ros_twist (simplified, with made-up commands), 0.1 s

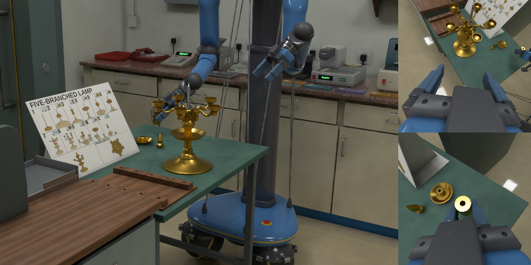R 419 -246 82, 59 -45 -67, -61 -79 0, 35. L 442 254 325, 56 -44 -71, -62 -78 -1, 94. Base. Camera 2198 1083 673, -81 -51 -28, -54 84 2

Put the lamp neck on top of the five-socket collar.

right_twist: {linear: {x: 0.101, y: 0.130, z: 0.178}, angular: {x: 0.00, y: -0.02, z: 0.37}}
right_gripper: {position: 0.025}
left_twist: {linear: {x: 0.000, y: 0.000, z: 0.000}, angular: {x: 0.00, y: 0.00, z: 0.00}}
left_gripper: {position: 0.094}
cmd_vel: {linear: {x: 0.000, y: 0.000}, angular: {z: 0.00}}
